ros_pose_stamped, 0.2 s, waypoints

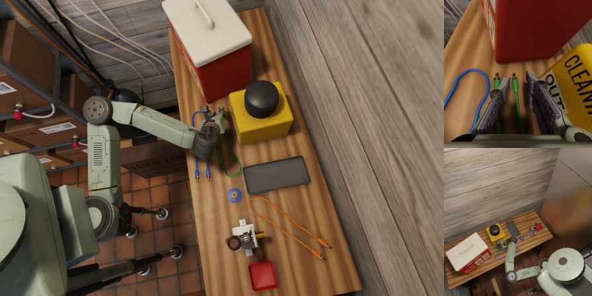R 729 213 943, 44 65 -62, 90 -33 29, 30. Base. Camera 612 -225 1767, 7 34 -94, 89 -44 -9
pose: {position: {x: 0.7293, y: 0.2129, z: 0.9427}, orientation: {x: -0.702, y: -0.564, z: -0.416, w: 0.130}}
gripper: {position: 0.0302}
base: {forward: 0.0000, left: 0.0000, turn_left: 0.000}

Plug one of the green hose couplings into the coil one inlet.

pose: {position: {x: 0.7357, y: 0.2177, z: 0.9357}, orientation: {x: -0.648, y: -0.611, z: -0.429, w: 0.150}}
base: {forward: 0.0001, left: 0.0002, turn_left: 0.000}
